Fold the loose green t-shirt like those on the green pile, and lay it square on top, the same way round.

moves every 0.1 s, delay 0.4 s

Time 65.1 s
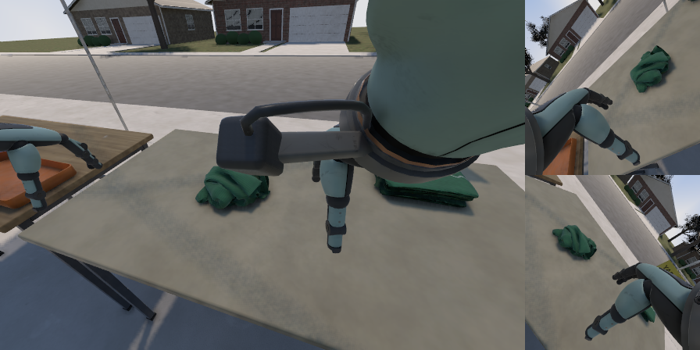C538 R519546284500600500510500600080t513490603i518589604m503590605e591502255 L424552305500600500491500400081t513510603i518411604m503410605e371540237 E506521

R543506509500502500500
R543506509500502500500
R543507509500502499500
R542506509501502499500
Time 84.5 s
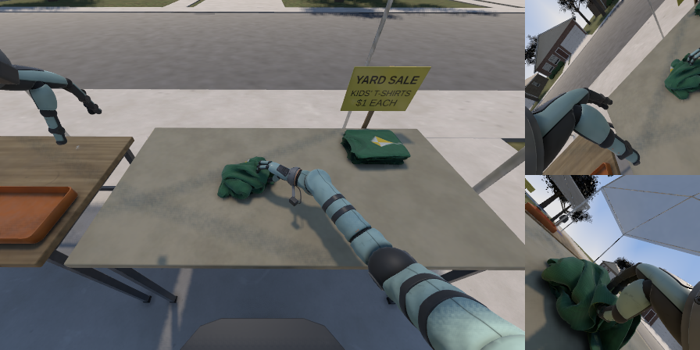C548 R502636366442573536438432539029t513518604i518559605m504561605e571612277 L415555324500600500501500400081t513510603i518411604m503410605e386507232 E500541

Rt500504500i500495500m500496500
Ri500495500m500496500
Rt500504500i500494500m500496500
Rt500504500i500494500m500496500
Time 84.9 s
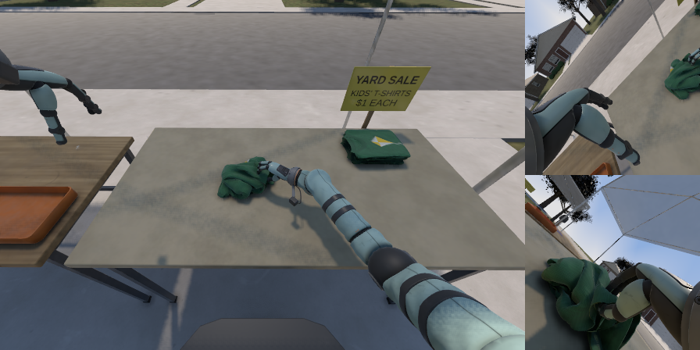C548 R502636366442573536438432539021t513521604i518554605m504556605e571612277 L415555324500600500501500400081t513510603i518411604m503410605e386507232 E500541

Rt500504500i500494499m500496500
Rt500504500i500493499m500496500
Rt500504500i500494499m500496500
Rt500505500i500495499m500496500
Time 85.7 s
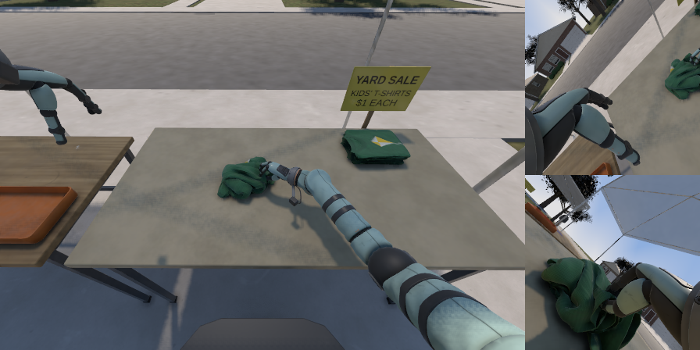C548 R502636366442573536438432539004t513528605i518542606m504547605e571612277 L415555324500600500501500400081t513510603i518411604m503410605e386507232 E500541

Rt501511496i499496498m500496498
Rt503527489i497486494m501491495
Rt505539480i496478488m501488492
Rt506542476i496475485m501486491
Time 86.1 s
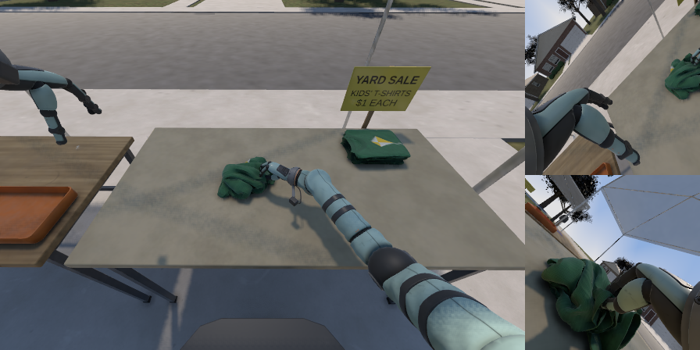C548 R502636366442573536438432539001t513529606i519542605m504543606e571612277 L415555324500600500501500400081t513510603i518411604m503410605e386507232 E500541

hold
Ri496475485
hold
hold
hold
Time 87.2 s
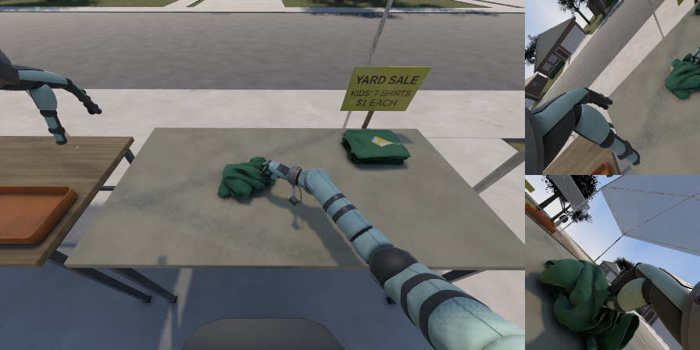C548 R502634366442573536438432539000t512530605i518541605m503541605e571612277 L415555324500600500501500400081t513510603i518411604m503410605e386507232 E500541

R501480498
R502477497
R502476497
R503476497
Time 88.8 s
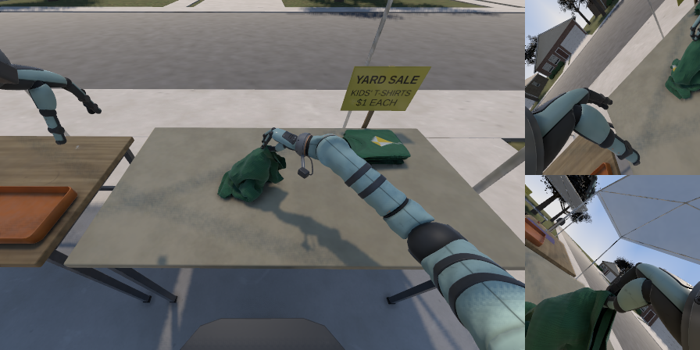C548 R503601363442573536438432539000t512530605i518541605m503541605e588598284 L415555324500600500501500400081t513510603i518411604m503410605e386507232 E500541

R503466495501500501500
R503461494
R503460495501500501500
R503460495501500502500
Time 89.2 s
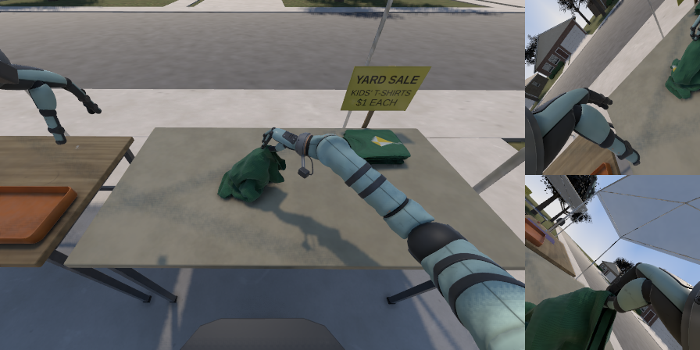C548 R504600363442573536438432539000t512530605i518541605m503541605e588598284 L415555324500600500501500400081t513510603i518411604m503410605e386507232 E500541

R503460495
R503460495501500501500
R503460494
R503461494501500501500
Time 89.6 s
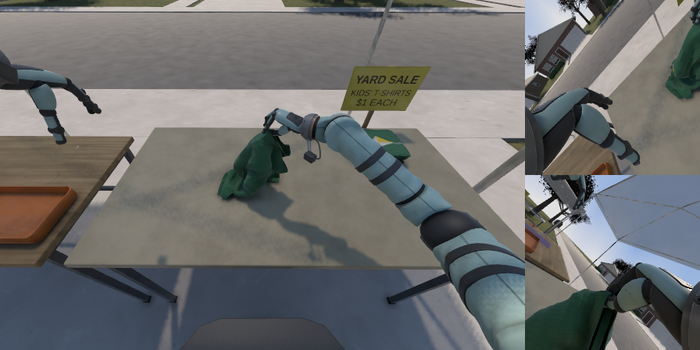C548 R505583362441572537439430538000t512530605i518541605m503541605e592591287 L415555324500600500501500400081t513510603i518411604m503410605e386507232 E500541

R503461494501500502500
R503460495
R503460495501500502500
R503461495
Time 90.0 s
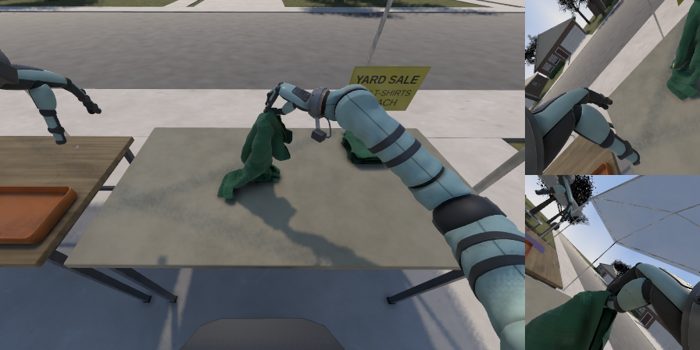C548 R506566360440571538440429537000t512530605i518541605m503541605e595582290 L415555324500600500501500400081t513510603i518411604m503410605e386507232 E500541

R503461495
R503460494501500501500
R503460494501500502500
R503461494
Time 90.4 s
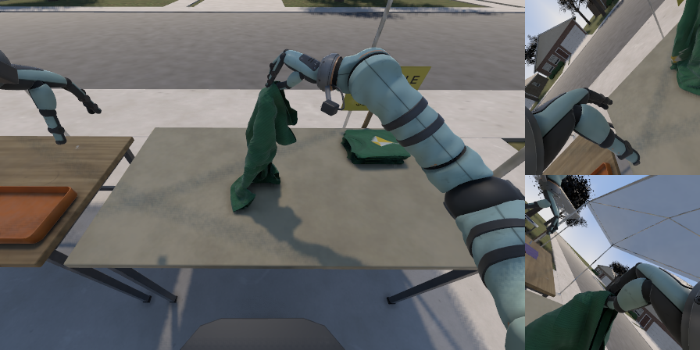C548 R507549358438569539442427536000t512530605i518541605m503541605e596573293 L415555324500600500501500400081t513510603i518411604m503410605e386507232 E500541

R504461495501500501500
R504461495
R503463495501500502500
R502477496
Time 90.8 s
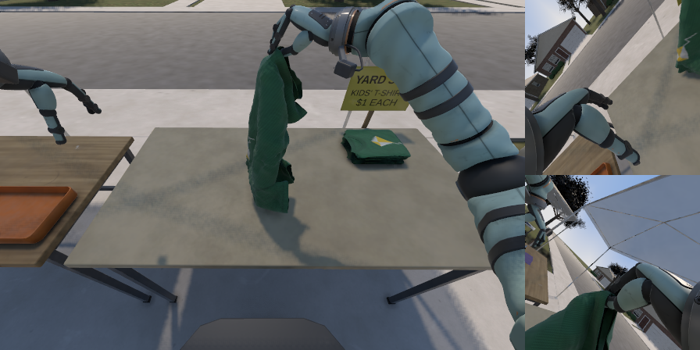C548 R508532356437567539443426536000t512530605i518541605m503541605e596563295 L415555324500600500501500400081t513510603i518411604m503410605e386507232 E500541

R501491498
R501498499
hold
hold
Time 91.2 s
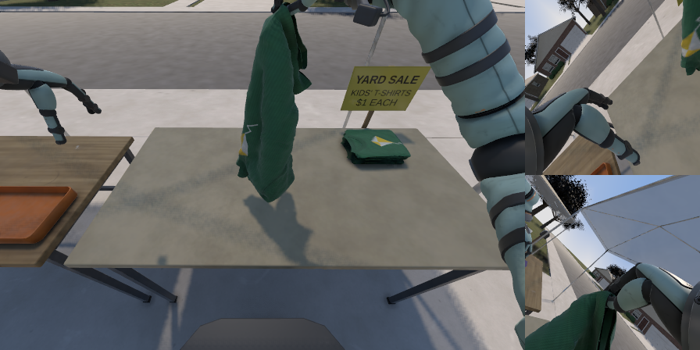C548 R509516355436566540444425535000t512530605i518541605m503541605e595553296 L415555324500600500501500400081t513510603i518411604m503410605e386507232 E500541

hold
R501499498
hold
R501499498
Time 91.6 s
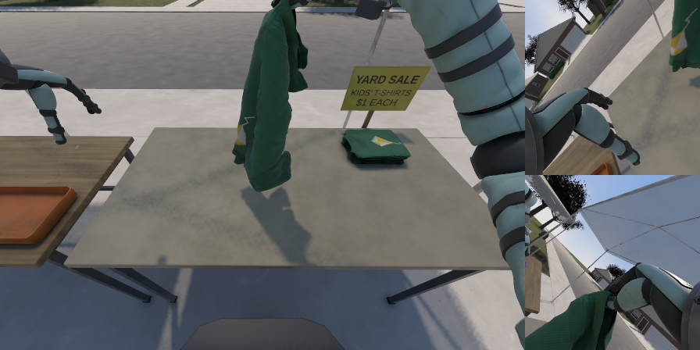C548 R509516355436566540445425535000t512530605i518541605m503541605e594552296 L415555324500600500501500400081t513510603i518411604m503410605e386507232 E500541

hold
hold
hold
hold
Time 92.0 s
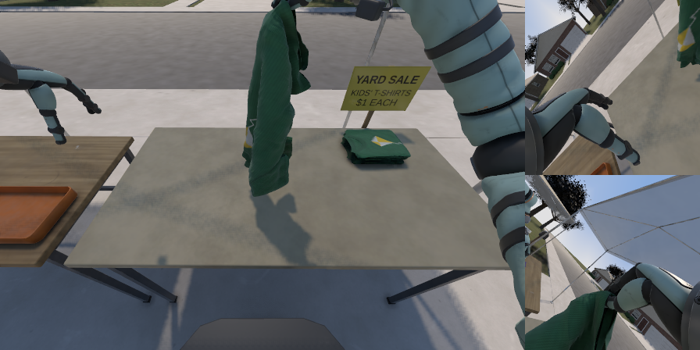C548 R509516355436566540445424535000t512530605i518541605m503541605e595552296 L415555324500600500501500400081t513510603i518411604m503410605e386507232 E500541

hold
hold
hold
hold
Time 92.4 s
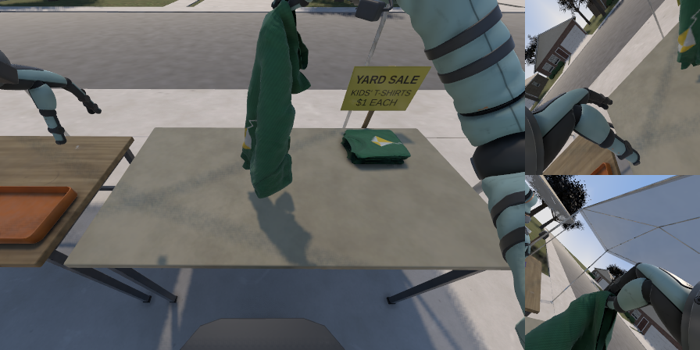C548 R509516355436566540445424535000t512530605i518541605m503541605e595552296 L415555324500600500501500400081t513510603i518411604m503410605e386507232 E500541

hold
hold
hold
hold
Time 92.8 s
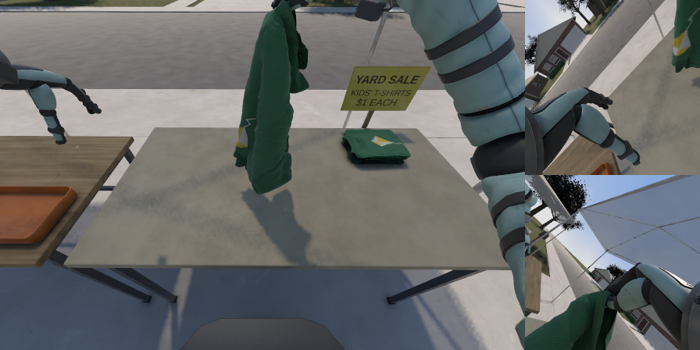C548 R509516355436566540445424535000t512530605i518541605m503541605e595552296 L415555324500600500501500400081t513510603i518411604m503410605e386507232 E500541

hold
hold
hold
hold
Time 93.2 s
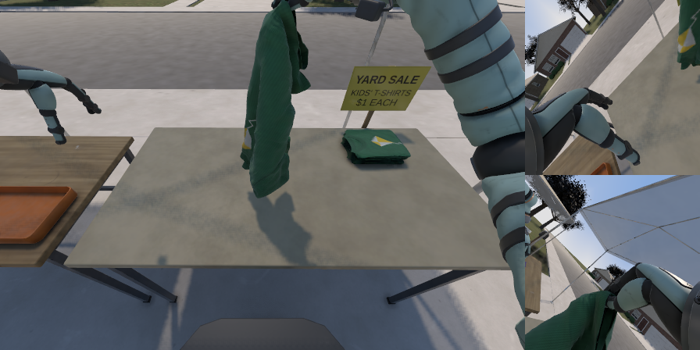C548 R509516355436566540445424535000t512530605i518541605m503541605e595552296 L415555324500600500501500400081t513510603i518411604m503410605e386507232 E500541

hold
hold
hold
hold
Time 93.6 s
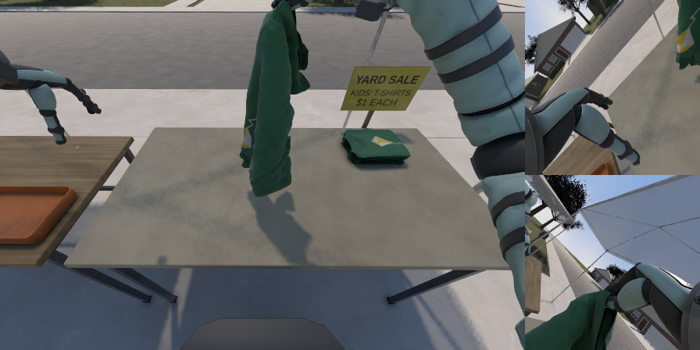C548 R509516355436566540445424535000t512530605i518541605m503541605e595552296 L415555324500600500501500400081t513510603i518411604m503410605e386507232 E500541

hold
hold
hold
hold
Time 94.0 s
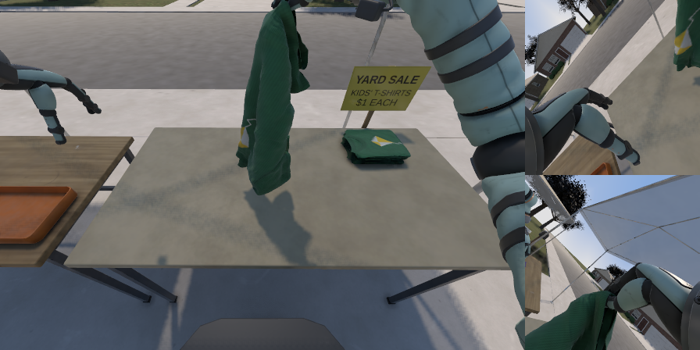C548 R509516355436566540445424535000t512530605i518541605m503541605e595552296 L415555324500600500501500400081t513510603i518411604m503410605e386507232 E500541

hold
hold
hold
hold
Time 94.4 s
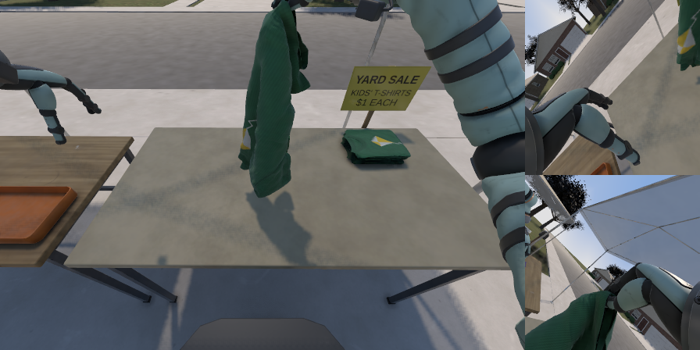C548 R509516355436566540445424535000t512530605i518541605m503541605e595552296 L415555324500600500501500400081t513510603i518411604m503410605e386507232 E500541

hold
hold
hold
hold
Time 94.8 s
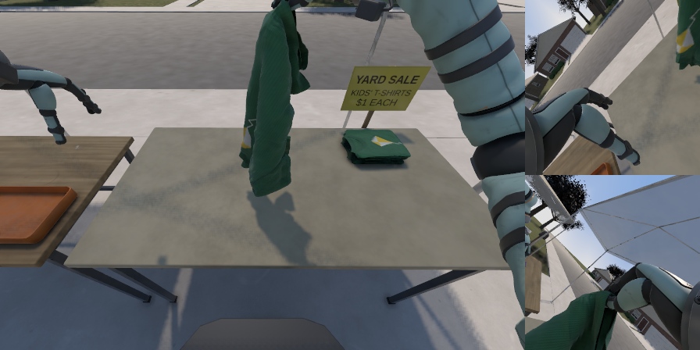C548 R509516355436566540445424535000t512530605i518541605m503541605e595552296 L415555324500600500501500400081t513510603i518411604m503410605e386507232 E500541

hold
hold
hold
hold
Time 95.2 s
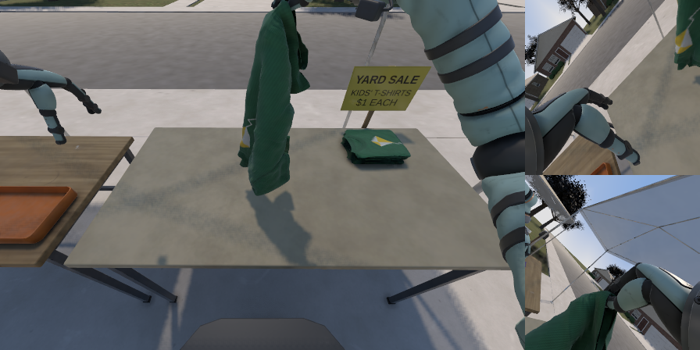C548 R509516355436566540445424535000t512530605i518541605m503541605e595552296 L415555324500600500501500400081t513510603i518411604m503410605e386507232 E500541

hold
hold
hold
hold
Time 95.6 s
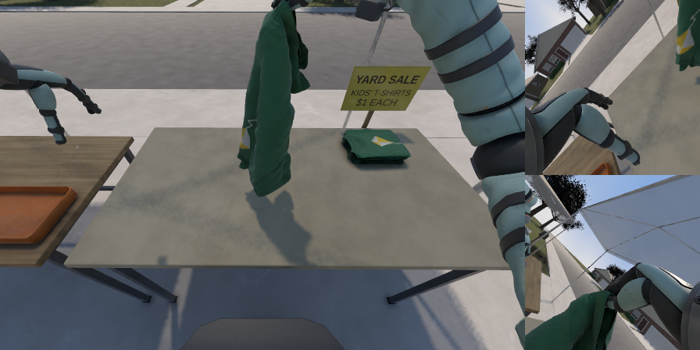C548 R509516355436566540445424535000t512530605i518541605m503541605e595552296 L415555324500600500501500400081t513510603i518411604m503410605e386507232 E500541

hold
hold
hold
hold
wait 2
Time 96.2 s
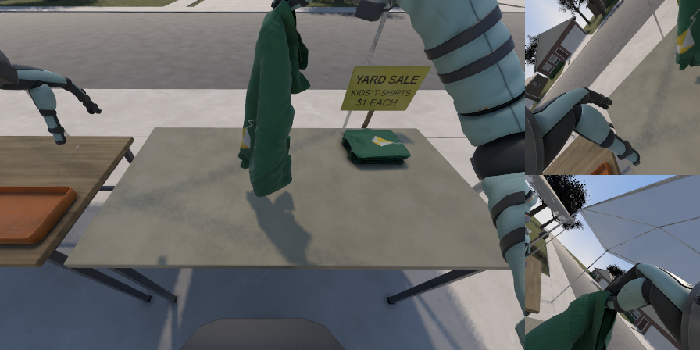C548 R509516355436566540445424535000t512530605i518541605m503541605e595552296 L415555324500600500501500400081t513510603i518411604m503410605e386507232 E500541

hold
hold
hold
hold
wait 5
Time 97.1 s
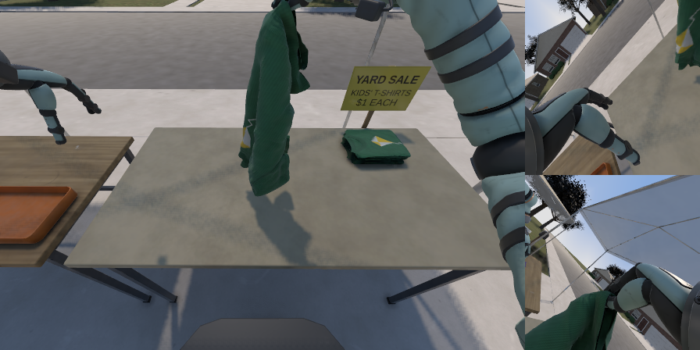C548 R509516355436566540445424535000t512530605i518541605m503541605e595552296 L415555324500600500501500400081t513510603i518411604m503410605e386507232 E500541

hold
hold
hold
R501498499500504499500
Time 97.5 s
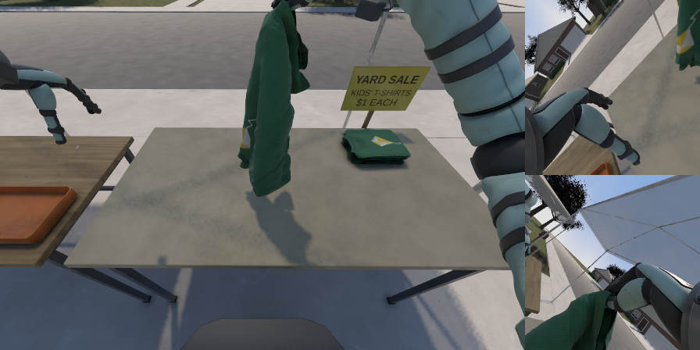C548 R509516355436566540445424535000t512530605i518541605m503541605e595552296 L415555324500600500501500400081t513510603i518411604m503410605e386507232 E500541

R502498499500508500500
R502498499500509500500
R502499499500509500500
R502498500500509500500
R502498500500508500500
R502499500500508500500
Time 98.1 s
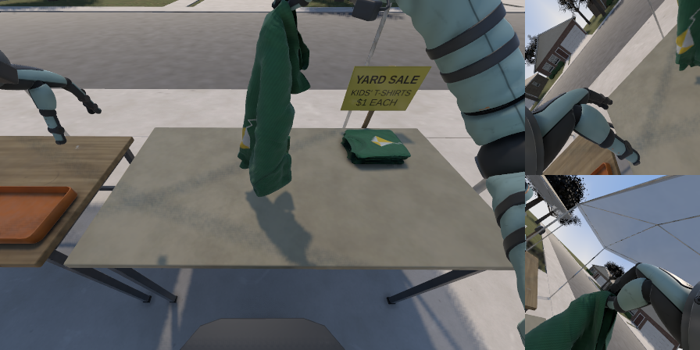C548 R509516355439566544446425538000t512530605i518541605m503541605e596551296 L415555324500600500501500400081t513510603i518411604m503410605e386507232 E500541

R502498500500509500500
R502498500500509500500
R502498499501509500500
R502498499500509500500
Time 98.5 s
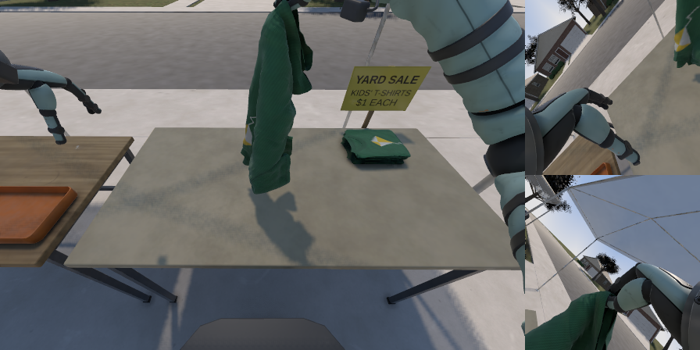C548 R510516356445566551452425545000t512530605i518541605m503541605e597549295 L415555324500600500501500400081t513510603i518411604m503410605e386507232 E500541

R502498500500509500500
R502499500500509500500
R502499500500509500500
R502498500500509500500
